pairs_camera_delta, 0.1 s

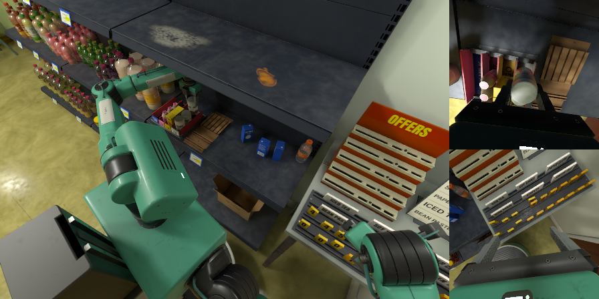R 331 238 507, 34 36 87, 54 68 -49, 110. L -175 -259 1165, -1 59 80, 81 48 -34, 49. Base. Camera 916, 2 -59 -81

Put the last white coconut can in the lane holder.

R: position x=+0 y=+0 z=+0 rotation rx=+0.0 ry=+0.0 rz=+0.0 | L: position x=+0 y=+10 z=+12 rotation rx=+0.1 ry=+0.0 rz=+0.0 grip=-5 | base forward=+0 left=+0 turn_left=+0.0
